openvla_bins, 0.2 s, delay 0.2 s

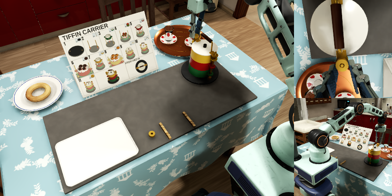R 230 -314 1082, 2 64 77, -78 49 -39, 26. Base. Camera 829, -2 -65 -76

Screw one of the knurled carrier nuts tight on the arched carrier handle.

130 128 128 130 185 195 37 128 128 128
